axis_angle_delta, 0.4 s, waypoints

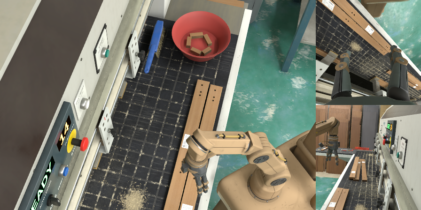R 324 -79 331, 0 0 -100, 0 100 0, 88, tips 0 -48 128, 10 54 127, -10 54 127. Camera 711 344 1717, -26 -43 -87, -87 50 1

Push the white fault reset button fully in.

rotation: 0.91 0.41 -0.09 0.1; gripper: 0.0; thumb: 0.0 8.0 -1.7; index: 0.0 -4.3 0.5; middle: 0.0 -4.3 0.5
